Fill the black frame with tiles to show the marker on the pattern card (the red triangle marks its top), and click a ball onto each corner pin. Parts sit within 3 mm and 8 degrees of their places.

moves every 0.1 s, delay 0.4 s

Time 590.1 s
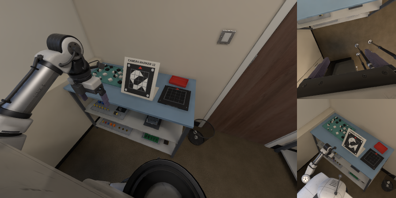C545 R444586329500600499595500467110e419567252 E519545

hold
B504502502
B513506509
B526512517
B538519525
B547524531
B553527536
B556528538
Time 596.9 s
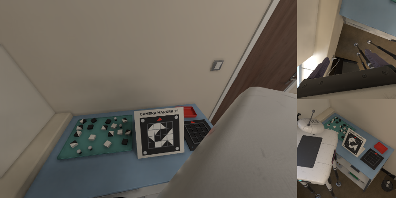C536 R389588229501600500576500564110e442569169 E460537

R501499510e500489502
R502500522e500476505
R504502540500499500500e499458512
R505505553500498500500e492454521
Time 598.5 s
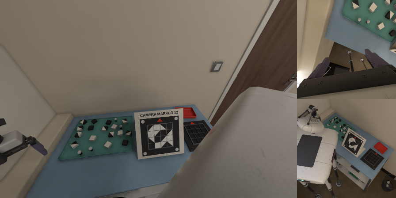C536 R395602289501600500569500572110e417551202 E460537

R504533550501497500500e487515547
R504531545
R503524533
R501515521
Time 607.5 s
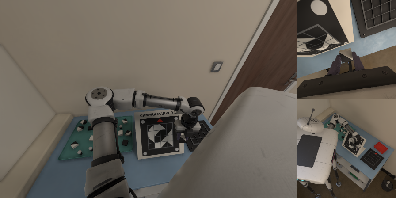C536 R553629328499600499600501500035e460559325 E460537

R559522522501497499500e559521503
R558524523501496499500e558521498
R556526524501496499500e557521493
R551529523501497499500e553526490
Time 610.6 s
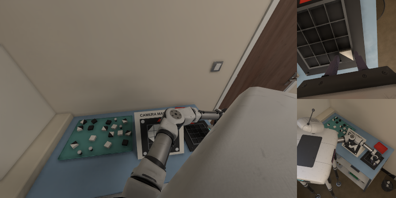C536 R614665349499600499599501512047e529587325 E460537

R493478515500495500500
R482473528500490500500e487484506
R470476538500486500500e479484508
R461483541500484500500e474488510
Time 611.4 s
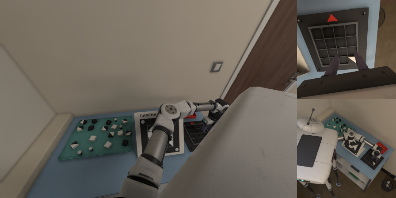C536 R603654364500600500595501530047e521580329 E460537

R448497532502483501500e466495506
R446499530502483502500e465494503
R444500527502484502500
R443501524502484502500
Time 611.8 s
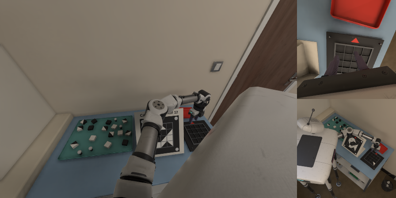C536 R583650380499600500585501552047e508578332 E460537

R441502520502485503500e463495499
R440503517502486503500e464493498
R439504514502486503500
R438506510502487503500
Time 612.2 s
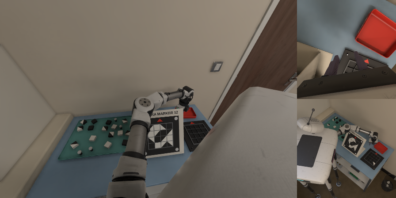C536 R563650391497600502572501569047e497577333 E460537

R437506507502488504500
R436506504502489504500e462495491
R436507500502490504500e462494489
R436507497502491504500e461494486
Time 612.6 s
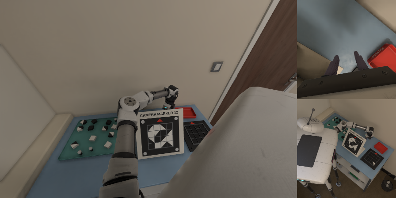C536 R534652398491600504554501584047e477575332 E460537

R436507494502492504500e461494484
R435507492501494504500e462494482
R436506489501495504500e463493480
R436504486501496503500e463493478
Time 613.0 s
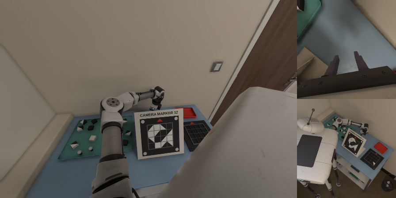C536 R507655399485599506541501591047e460573328 E460537

R437501483501497503500e463491475
R437500481501498504500e465490473
R438500479501499504500e467490471
R438500478501500504500e468491469
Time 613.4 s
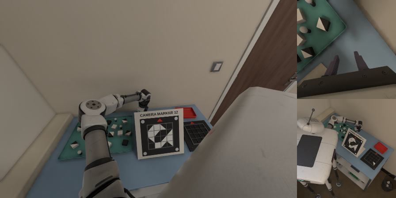C536 R483657395480598507534501594047e448571322 E460537

R439499476501501503500e469492467
R440500474501502503500e471491465
R441500473501503503500e473492463
R442499472501504503500e476490462
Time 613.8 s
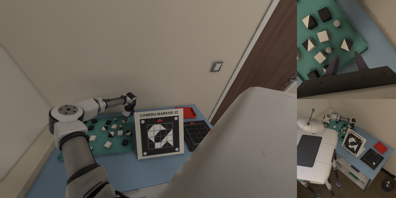C536 R454657386475596508532500595047e429566307 E460537

R443500470500505502500e477492459
R443499469500506502500e479493458
R444500468501506502500e482494459
R445500467501507502500e484494457
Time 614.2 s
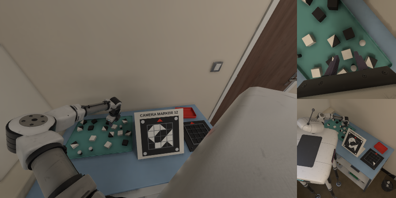C536 R432657376472595511535500593047e420563295 E460537

R447500466501509502500e486496456
R447500465501509502500e488497456
R449501465501509502500e490501458
R453503467501509502500e493501462
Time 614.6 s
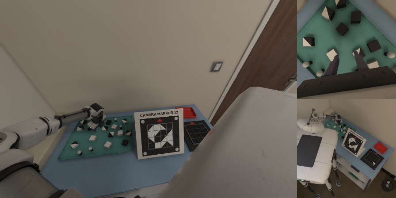C536 R408657363470594514544500590047e411560278 E460537

R462504473500508501500
R473503481500506501500
R485502489
R494501495500501500500
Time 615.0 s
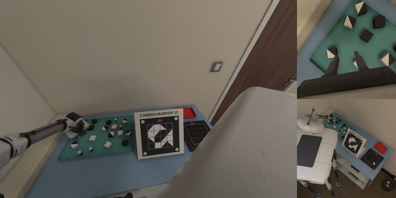C536 R384658347470593521557500582047e405559255 E460537

hold
hold
hold
hold
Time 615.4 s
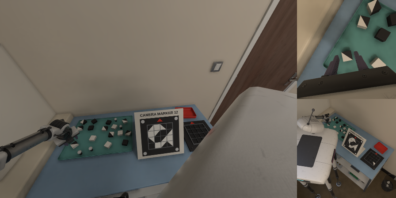C536 R376658342471593522561500579047e404561249 E460537

hold
R501500501
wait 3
R500508499
R500515499
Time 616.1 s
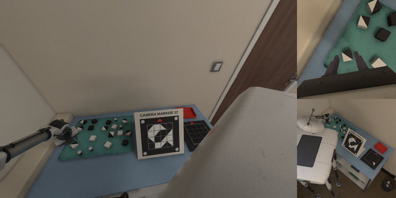C536 R376659342471593522561500579047e404561249 E460537

R500518500e498510504
R499515500e499506504
R500512499
R500508500
R500505500
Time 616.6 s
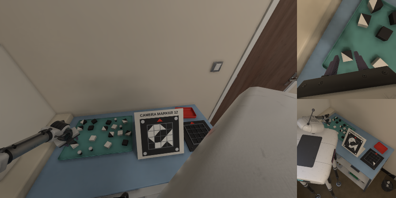C536 R376662342471593522561500579047e403563250 E460537

hold
hold
R500499500500501500460
R500499500500501500460
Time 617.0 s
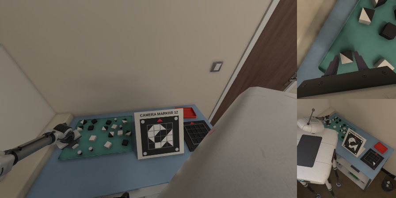C536 R376667342471593522561500579047e403566251 E460537

R500500500500500500460
hold
R500500500500500500460
hold
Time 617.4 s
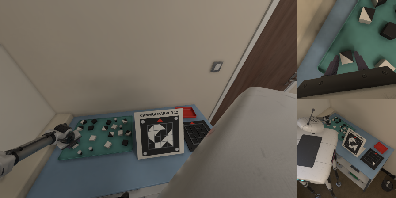C536 R376667342471593523562500579047e403566251 E460537

hold
hold
hold
hold
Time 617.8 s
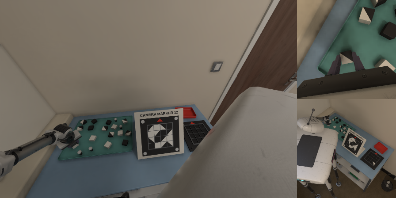C536 R376667342472593523562500579035e403566251 E460537

R500490500
R502478502500499500500
R512468512500496500500e505480507
R525465523500492500500
R539471530500490500500e505492524
R548480532500490500500
R552488532500490500500
